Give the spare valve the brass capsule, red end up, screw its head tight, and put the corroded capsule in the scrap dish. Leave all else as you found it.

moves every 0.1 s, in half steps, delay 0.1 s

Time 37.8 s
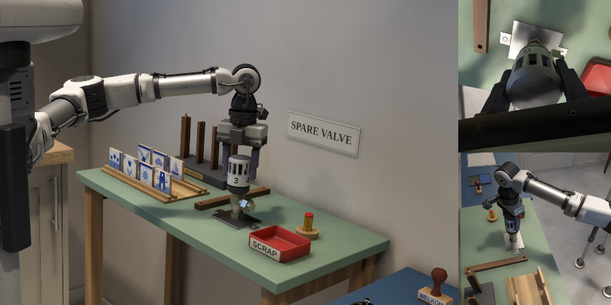C515 R513607576500600501599500484056e424562566

R500500500498386501500
R500500500497386499500e497488499
R500500500497386499500
R500500500497386499500e497490499
R500500500497386499500
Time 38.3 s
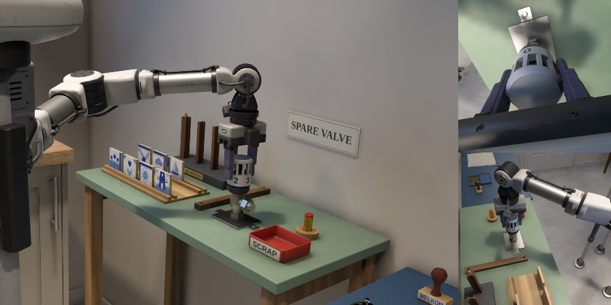C515 R513607576500600501563499578056e424559566

R500500500497386499500e497492499
R500500500497386499500
R500500500497388499500e499488498
R502500499497388499500
R502500499497386499500e497486497
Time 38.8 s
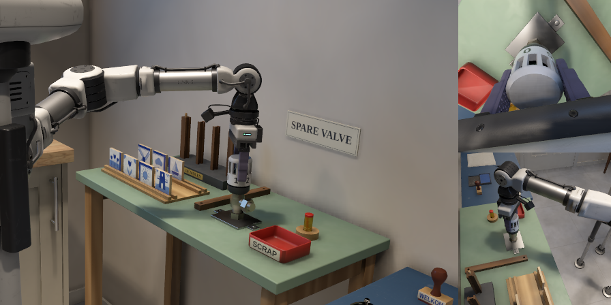C515 R513607576499600501465499594056e424556565

R502500499497386499500
R500500500497386499500e497486497
R502500499499386498500
R502500499499386498500e498484496
R502500499499386498500
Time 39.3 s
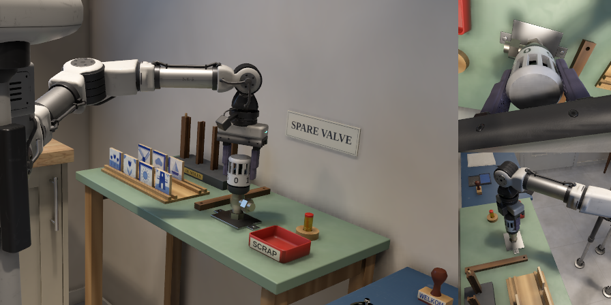C515 R513607576499600501401499516056e424552564

R502500499499386498500e496482495
R502500499499386498500
R502500499499386498500e498480494
R502500499499388498500
R502500499499388498500e497478493
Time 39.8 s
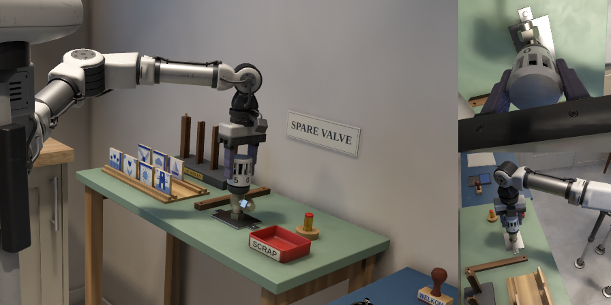C515 R513607576499600500437500423056e424547563

R502500499499394498512
R502500499499432498500
R502500499499474498500
hold
R498500501500508500500
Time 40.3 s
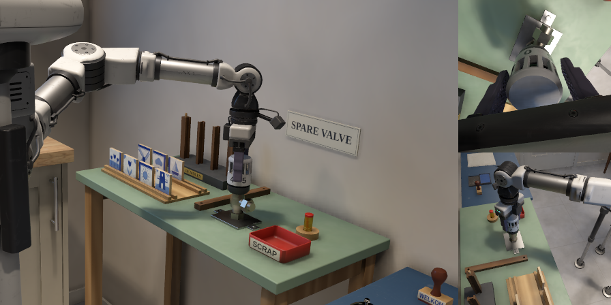C515 R513607576500600500483500401068e424545562

R498500501502548499500e499504503
R500500500502588499500
R501500502500608500500e499520507
R501500502500614500500
R500500500500614500500e500520506
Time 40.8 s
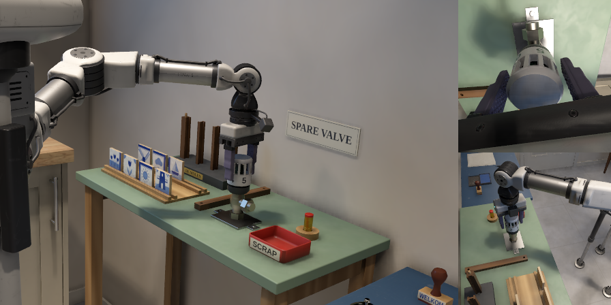C515 R513606576500600500420500439068e423549563

R499502498502614499500
R500500500502614499500e500514504
R500500500500606500500
R500500500500566500500
R500502500500526500500
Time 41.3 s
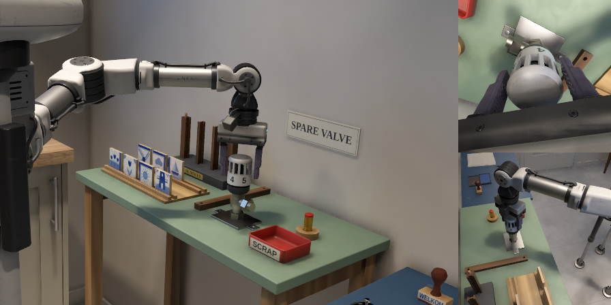C515 R513607576500600500403500526068e423553565

hold
R500498500500500500460
R500498500500498500460
R500500500500498500460
R500500500500500500460
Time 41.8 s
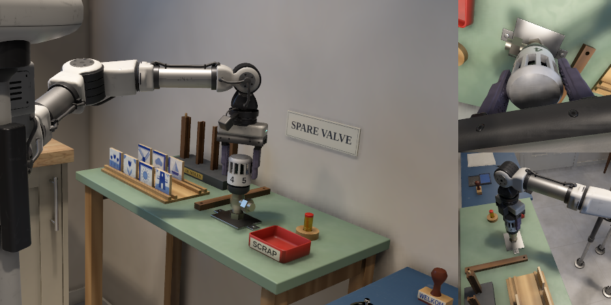C515 R513606576500600500404500528056e423553565

R500500500500500500490
R500500500500500500490
R500500500500500500490
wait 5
R500500500500462500500e501490497
R500498500500424500500
R500496500500408500500e500482496
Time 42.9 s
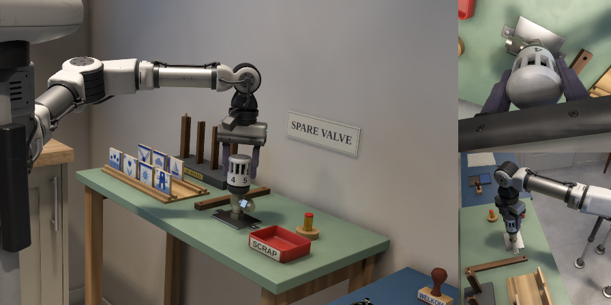C515 R513606576500600500400500501056e423552564

R500494500498408501500
R502494499498408501500e501480493
R502494499500408500500
R502494499498408501500
R502494499498408501500e503480492
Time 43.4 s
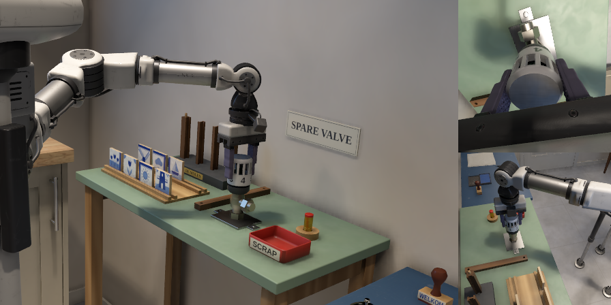C515 R513606576500600500433500426056e423548563

R502494499498408501500
R502494499498414501500
R500498500500446500500
R500500500500480500500
hold
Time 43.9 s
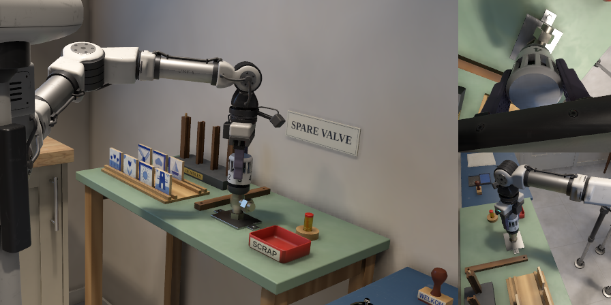C515 R513606576500600500485500401056e424545562

hold
R500486500e500488496
R500470500e501480493
R499448498e502474490
R502436499e504474488
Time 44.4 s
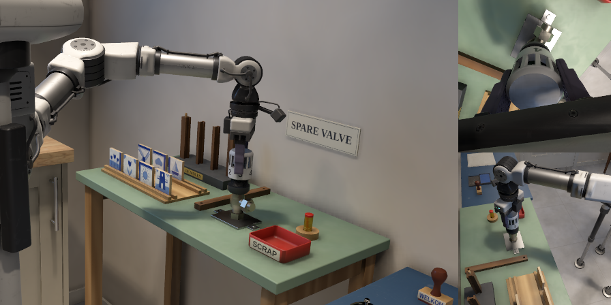C515 R513600576500600500485500401056e424541561

R519442505
R541462509500502500500
R568494517
R585522521
R586550520500502500500
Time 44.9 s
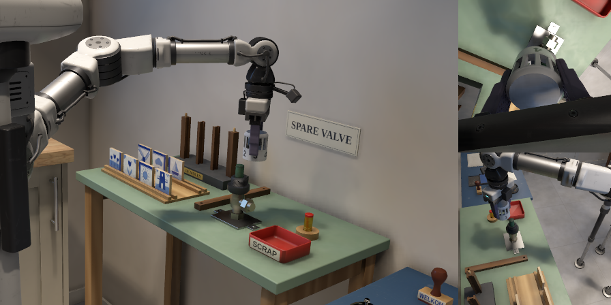C515 R526593579500600500484500401056e439543557

R576570521
R559586517e567554483
R544596512502502499500e547550487
R527600508e529550497
R513598505e510548504
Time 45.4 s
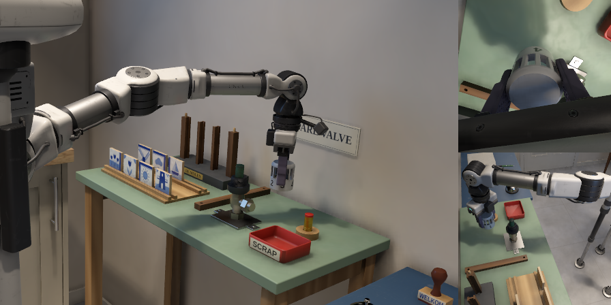C515 R541615583500600500483500402056e456557553

R505582502e500538506
R500562500
R499540498
R500524500500500500512
hold
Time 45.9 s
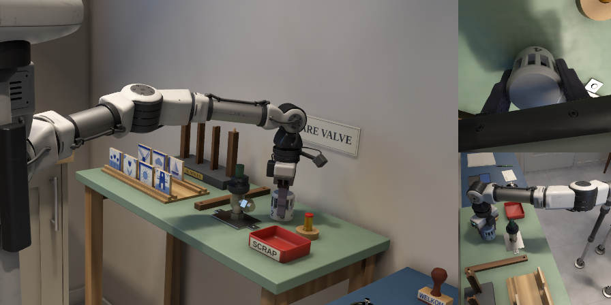C515 R541630583500600500482500402056e456565554

hold
hold
hold
hold
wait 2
R500486500
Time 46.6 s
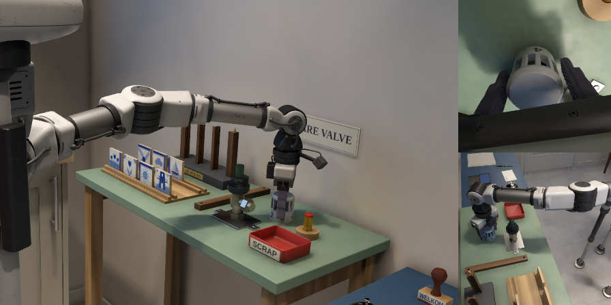C515 R541630583500600500482500402068e456565554

R500470500
R500442500500502500500
R497420499500508500500
R490408496500520500500e490450496
R479408491500530500474
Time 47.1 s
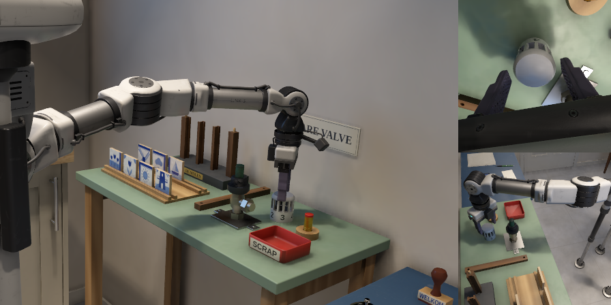C515 R541614583500600500476500403068e455557553

R459416485500540500500
R441430479500546500500
R425446477500546500500
R418462475500544500500e407462526
R421480483498536501500e414470518
